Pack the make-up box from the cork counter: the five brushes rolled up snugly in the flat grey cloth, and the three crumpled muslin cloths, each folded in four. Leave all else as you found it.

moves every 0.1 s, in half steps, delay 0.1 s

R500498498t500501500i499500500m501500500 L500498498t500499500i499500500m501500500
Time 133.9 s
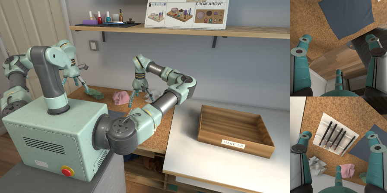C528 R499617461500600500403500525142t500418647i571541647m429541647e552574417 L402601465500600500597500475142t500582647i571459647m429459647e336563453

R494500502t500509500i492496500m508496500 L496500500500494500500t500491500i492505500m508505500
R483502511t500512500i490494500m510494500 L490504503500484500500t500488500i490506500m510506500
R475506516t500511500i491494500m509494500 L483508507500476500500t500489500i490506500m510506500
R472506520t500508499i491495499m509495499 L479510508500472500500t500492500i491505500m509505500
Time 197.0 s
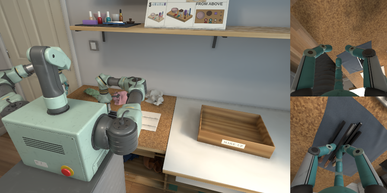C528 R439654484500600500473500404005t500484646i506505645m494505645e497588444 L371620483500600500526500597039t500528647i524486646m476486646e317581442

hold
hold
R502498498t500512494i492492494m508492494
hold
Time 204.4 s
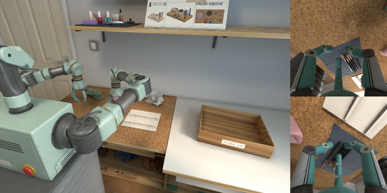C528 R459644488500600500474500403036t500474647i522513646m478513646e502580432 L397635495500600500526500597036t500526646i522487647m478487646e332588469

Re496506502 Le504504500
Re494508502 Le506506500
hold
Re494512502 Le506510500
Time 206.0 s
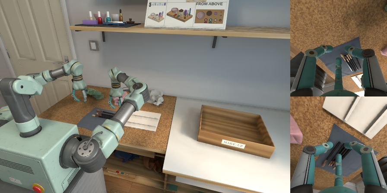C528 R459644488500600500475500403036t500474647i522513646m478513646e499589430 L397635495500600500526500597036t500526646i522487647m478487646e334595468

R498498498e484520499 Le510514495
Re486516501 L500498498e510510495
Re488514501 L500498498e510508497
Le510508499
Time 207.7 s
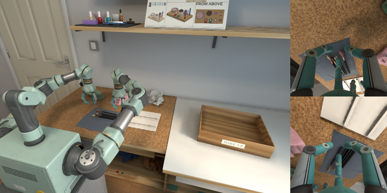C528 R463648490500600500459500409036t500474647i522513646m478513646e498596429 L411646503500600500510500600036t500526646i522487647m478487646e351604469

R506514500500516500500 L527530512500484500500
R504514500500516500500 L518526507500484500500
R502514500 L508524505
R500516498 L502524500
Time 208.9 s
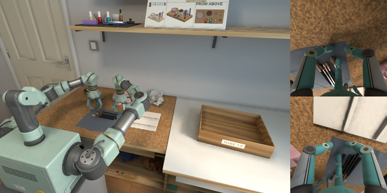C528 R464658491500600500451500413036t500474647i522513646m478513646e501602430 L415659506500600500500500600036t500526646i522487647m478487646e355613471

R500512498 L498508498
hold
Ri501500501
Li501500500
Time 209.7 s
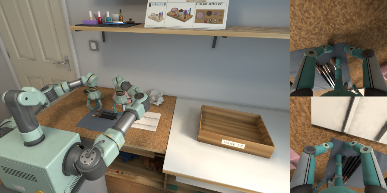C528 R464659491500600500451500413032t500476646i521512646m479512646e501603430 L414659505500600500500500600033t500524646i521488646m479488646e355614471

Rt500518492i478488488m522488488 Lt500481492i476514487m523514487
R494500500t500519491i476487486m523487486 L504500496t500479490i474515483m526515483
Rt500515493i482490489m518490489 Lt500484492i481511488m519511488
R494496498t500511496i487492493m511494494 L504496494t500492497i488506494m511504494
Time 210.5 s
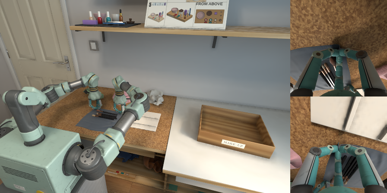C528 R463660491500600500451500413000t500491643i506504641m496500639e500603431 L416660505500600500500500600000t500508642i505498641m494499640e355614471

R496498500t500510495i489493494m509497496 Lt500496499i493503498m507502498
R494498500t500512494i487491492m512495494 L504498496t500494497i491505495m509503496
R492500499t500519488i479487483m519491485 L506498496t500486492i482510487m518509487
R490500499t500520488i477486482m521490484 L508498497t500481488i476513480m524513481
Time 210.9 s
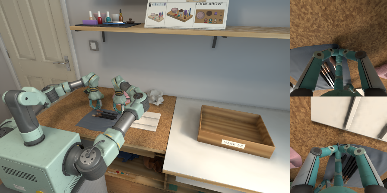C528 R462660491500600500451500413000t500491644i506504642m496501641e499603431 L417660505500600500500500600000t500508643i505498643m494498643e356614471

R492500499t500520487i477486481 Lt500481488i476513480m524512480
Rm520490484
Rt500520487
hold
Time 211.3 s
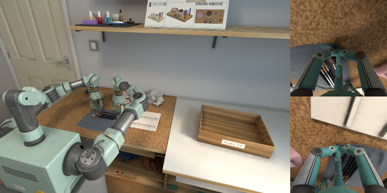C528 R462660492500600500451500413000t500492644i505505642m496501641e499603431 L417660505500600500500500600000t500507644i505498643m494498642e357614471

Lt500481487
hold
hold
Lm524512480
hold
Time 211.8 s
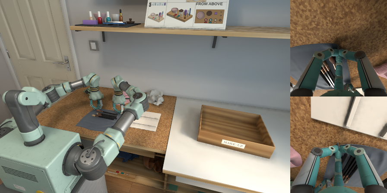C528 R462660492500600500451500413000t500492644i505505642m496501641e499603431 L417660505500600500500500600000t500507643i505498643m494498642e357614471

L498500498
L496500498
hold
L498500498500498500500
hold
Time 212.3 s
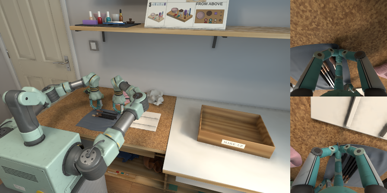C528 R462660492500600500451500413000t500492644i505505642m496501641e499603431 L417660505500600500500500600000t500507643i504498643m494498642e357614471

hold
R500494498 L498494498502500500500
R500490496502500498500 L496490498
R500486496504500498500 L496486498504500498500
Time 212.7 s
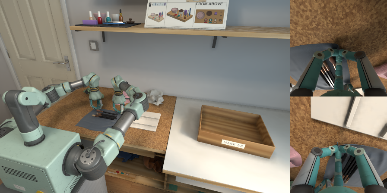C528 R462660492500600500451500413000t500492644i505505642m496501641e499603431 L417660505500600500499500600000t500507643i504498643m494498642e357614471

R500484494i477485481 L496482496504500498500
R500482494504500498500 L498482494504500498500
R500482494504500498500 L496482494504500498500
R500484494506500498500 L496484494504500498500t500503503i503498504m497497504
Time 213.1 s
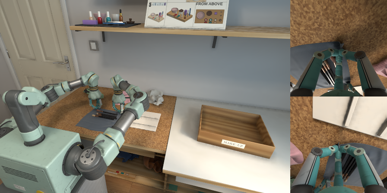C528 R462657491501600503451503413000t500492644i505505642m496501641e499602430 L417658505501600503499497600000t500507643i504497643m494498642e355613471

Lt500502503i502499504m498498504
R498494496 Lt500500502i501500503m500498503
Lt500497501i497502501m503500501
Lt500495500m504502500
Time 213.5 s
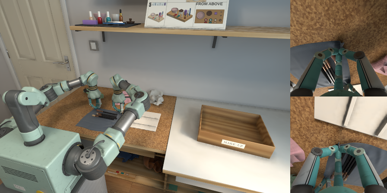C528 R462656491501600505451505413000t500492644i505505642m496501641e501601429 L416656504501600504499496600001t500509647i507496647m492496647e354612471

R500498498 L498498498500502500500t500506500i506497500m495497500
L498496500498508500500t500514499i513492499m487492499
L496496500498514502500t500515499i518490499m483490499
L496496502496518502500t500515500
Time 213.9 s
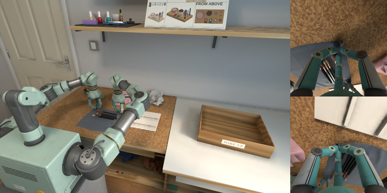C528 R462656491501600505451505413000t500492644i505505642m496501641e501601429 L416656504501600503502497600017t500517647i514492647m486492646e354612471

L498498500496518502500t500509500
L498498500496520502500
L498498500496518502500
hold
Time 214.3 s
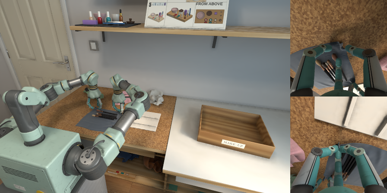C528 R462656491501600505451505413000t500492644i505505642m496501641e501601429 L416656505500600501515499599041t500529647i525486647m475486646e355611471

hold
hold
L498498496500486500500t500501500i501499500m499499500
L494498494500470500500
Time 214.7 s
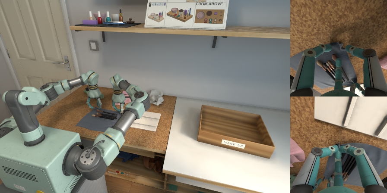C528 R462656491501600505451505413000t500492644i505505642m496501641e501601429 L416656505500600500516500599041t500529647i525486647m475486646e356610471

L493500491500460500500
L492502493500456500500
L494504494500456500500
L496504496500458500500
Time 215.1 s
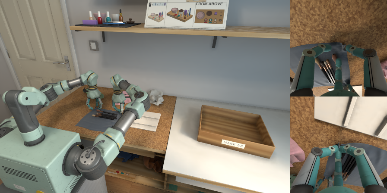C528 R462656491501600505451505413000t500492644i505505642m496501641e501601429 L415657504500600500493500600044t500530647i526485647m474485646e354612471

L498506496500470500500
L498506498
L500506498
L500506498
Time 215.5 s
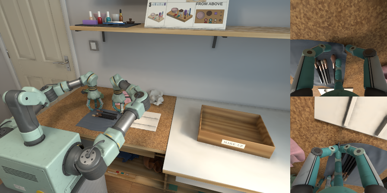C528 R462656491501600505451505413000t500492644i505505642m496501641e501601429 L414658504500600500477500597044t500530647i526485647m474485646e354614471

L500508498
L500510496
hold
hold
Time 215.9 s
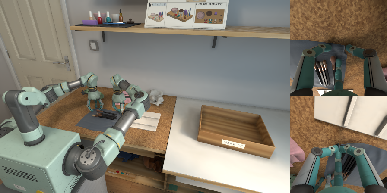C528 R462656491501600505451505413000t500492644i505505642m496501641e501601429 L415659504500600500477500597043t500530647i526486646m474485646e354615471

hold
hold
Lt500495498i494503498m506503498
L500504498t500490497i488506496m512507496
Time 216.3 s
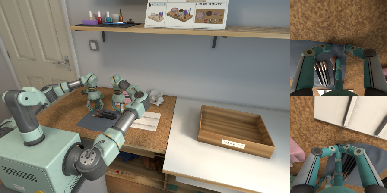C528 R462656491501600505451505413000t500492644i505505642m496501641e501601429 L414659504500600500477500597042t500529646i526486646m475486646e354615471

Lt500487495i484509493m516509493
Lt500491497i487507495m512507495
Lt500496500i496502500m504502500
Lt500501502i502499503m497498503
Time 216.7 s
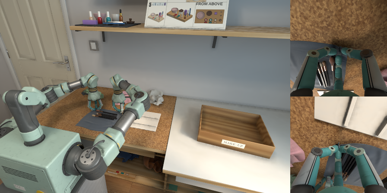C528 R462656491501600505451505413000t500492644i505505642m496501641e501601429 L415660504500600500477500597012t500517642i511494640m489494640e354615471

Lt500502502i504498503
Lt500505502i506497503m494496503
Lt500508503i508495503m492495503
Lt500508503i508495503m492495503
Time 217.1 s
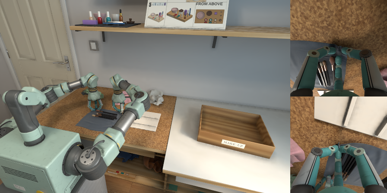C528 R462656491501600505451505413000t500492644i505505642m496501641e501601429 L415660504500600500477500597020t500519644i515491644m485491644e354615471

Lt500507503i508495503m492496503
Lt500506502i507496503m493497503
L500502498t500502501i503499502m497499502
hold
Lt500497499i498501499m502501499
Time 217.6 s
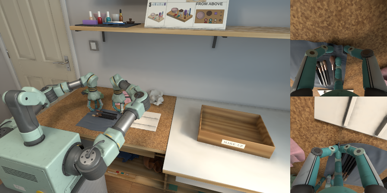C528 R462656491501600505451505413000t500492644i505505642m496501641e501601430 L415659504500600500477500597031t500525647i520488646m480488646e354615471

L502504498t500491497i491506496m509506496
Lt500486494i484509492m516510492
Lt500487494i484509492m516509492
Lt500493497i491505496m509505496
L498496496t500498501i498502500m502501500
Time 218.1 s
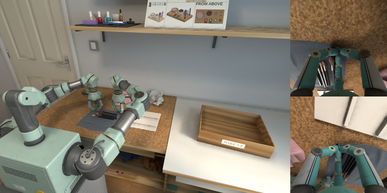C528 R462656491501600505451505413000t500492644i505505642m496501641e501601430 L415660504500600500477500597004t500512642i508495640m492496640e354615471

Lt500499501i499501500
Lt500497500i496502499m504502499
L502498498t500495499i495503498m505503498
Lt500494498i493504497m507504497
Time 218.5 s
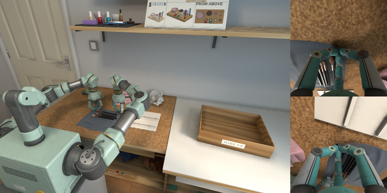C528 R462656491501600505451505413000t500492644i505505642m496501641e501601429 L415660504500600500477500597004t500512643i508495642m492496642e354615471

L502498496t500492496i491505495m509505495
Lt500493497i492505496m508504496
Lt500492496i491505495m509505495
Lt500491496i490506494m511505494
Lt500491496i489507494m511506494
L502498498m511506493
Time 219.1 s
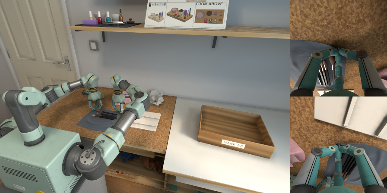C528 R462656491501600505451505413000t500492644i505505642m496501641e501601429 L415660503500600500477500597002t500511644i507496642m493496642e354615471

Lt500490495i489507493m511507493
Li488507493
L502500498m511507493
hold
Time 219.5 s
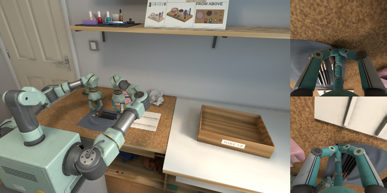C528 R462656491501600505451505413000t500492644i505505642m496501641e501601429 L416660503500600500477500597001t500510644i507496643m494496643e355615471

Lt500489495
Lm512507492
hold
Lt500489494i487508492
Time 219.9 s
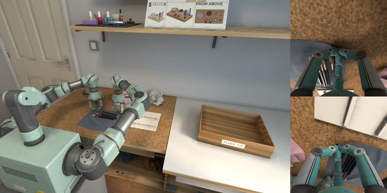C528 R462656491501600505451505413000t500492644i505505642m496501641e501601429 L416660503500600500477500597001t500510645i507495643m494496643e355615471

L500498498
L500494496502502500500
R500496496502500500500 L498490496504504498500
R500494496 L498486496504506498500
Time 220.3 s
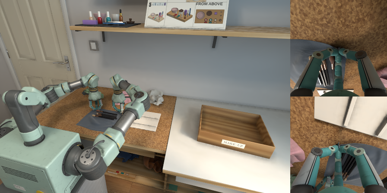C528 R462656491501600505451505413000t500492644i505505642m496501641e501601429 L416660503500600500477500597001t500510645i506496644m494496643e355615471

L496482496504506498500
R498492496 L498482496504506498500
R498494494502500498500 L498482496504506498500
R498492494 L498484496504506498500
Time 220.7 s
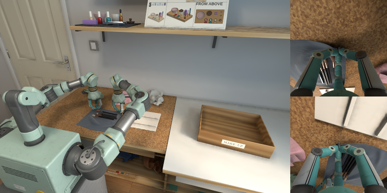C528 R462656491501600506451505413000t500492644i505505642m496501641e501601429 L416658503501600502480498598000t500510645i506496644m494496643e353614471

R498492494 L498484494506506500500
R498492494504502500500 L496484494506506500500
R499492492506500498500 L496484494508506499500
R499492490508500499500 L497486492510506499500
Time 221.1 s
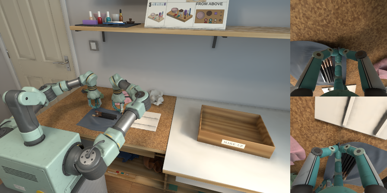C528 R462655490502600507451507413000t500492644i505505643m496501641e502600428 L415655503501600506484494599000t500510645i506496644m494496643e352612471

R499490490510500497500 L497486490510506497500
R499488490510500497500 L495488490510506499500t500488494
R497488488510500497500 L495488490510508499500
R497488486508500499500 L495488488510508499500
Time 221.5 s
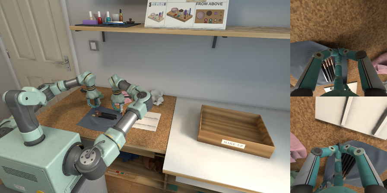C528 R462653489503599512451513414000t500492644i505505643m496501641e504599427 L415653502503599511488489599000t500510645i505495643m495497643e349612471

R497488486508500499500 L495488486510508497500m512507493
R499486486508500499500 L495488486510506497500
R497486486508500499500 L495490486510506499500
R499490490506500498500 L497492490t500488493i487509491m512507492e498510502
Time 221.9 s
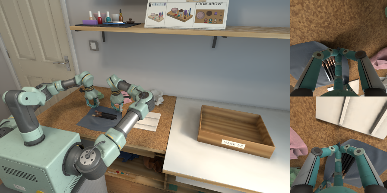C528 R461652487505598518451517415000t500492644i505505643m496501641e506598425 L414652500505598517492483598000t500510645i506495644m495497643e346611471

Le500506500
hold
hold
hold
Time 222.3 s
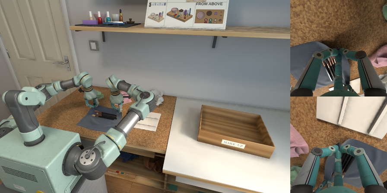C528 R461651486505598520451520415000t500492644i505505643m496501641e507598424 L414651499505598520494480598000t500510645i506496644m495497643e345612470

hold
hold
R498498498
hold
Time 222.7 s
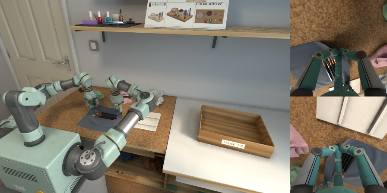C528 R461651486505598520451520415000t500492644i505505643m496501641e507598424 L414651499505598520493480598000t500510645i506496644m495497643e345612470

hold
hold
R501494492504498498500 L494494496504502498500
R503492488508498497500 L490492493508504499500
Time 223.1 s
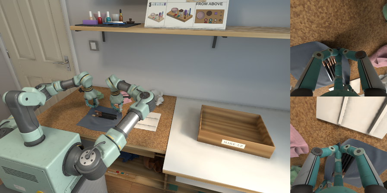C528 R461651486505598520451520415000t500492644i505505643m496501641e508598424 L414651499505598520494480598000t500510645i506496644m495497643e345612470

R505490484510496497500 L487490491512506499500
R505490484510496497500 L489490489512506499500
R505492484510496497500 L489492489512506499500
R505492484510496495500 L491492489512506499500
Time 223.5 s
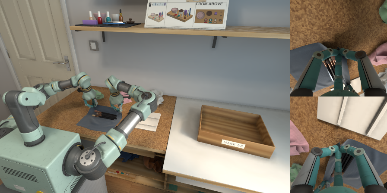C528 R462650484506597525453525415000t500492644i505505643m496501641e510598422 L412650498506597525496475597000t500510645i506496644m495497643e342612470

R503494484510496495500 L491494487512506499500
R501496484510496495500 L491494487510504499500
R501498484510496497500 L491496485510504499500
R499498484510496497500 L493498485510504499500
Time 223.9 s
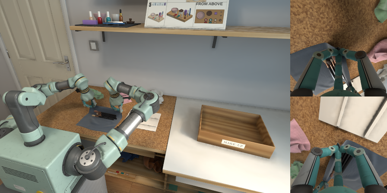C528 R462649482509594532457533416000t500492644i505505643m496501641e513597419 L411649496508594532499468595000t500510645i506496644m495497643e338612470

R499498484510498497500 L493498483512506499500
R499498482510498495500 L493498483512506499500
R497498482512498495500 L493498483512506499500
R497498482512498495500 L493500483512506499500
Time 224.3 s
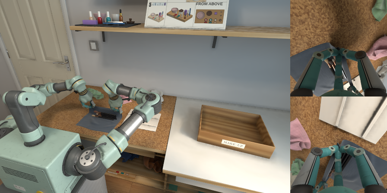C528 R462649480510592538458538417000t500492644i505505643m496500641e515597418 L410649494510592538502462592000t500510645i506496644m495497643e336612469

R497500482510498497500 L493500483512504499500
R497500482510498497500 L493500483510504501500
L495500488508502501500
hold
